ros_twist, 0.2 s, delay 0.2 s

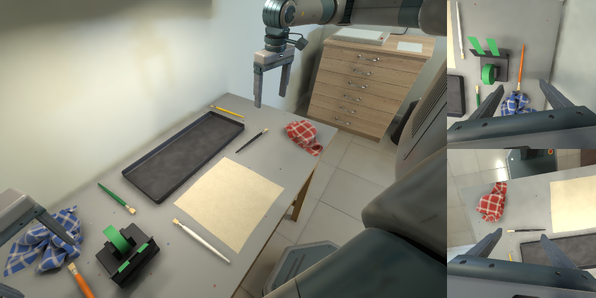R 495 -197 992, -1 0 -100, 31 95 0, 106. L 594 537 938, 0 0 -100, -23 97 0, 98. Base. Camera 194 431 1378, 48 -56 -67, -79 -61 -5

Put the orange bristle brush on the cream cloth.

right_twist: {linear: {x: 0.024, y: 0.000, z: -0.069}, angular: {x: 0.01, y: 0.01, z: -0.68}}
right_gripper: {position: 0.092}
left_twist: {linear: {x: -0.004, y: -0.005, z: -0.057}, angular: {x: 0.01, y: 0.03, z: -0.17}}
left_gripper: {position: 0.079}
cmd_vel: {linear: {x: 0.000, y: 0.000}, angular: {z: 0.00}}
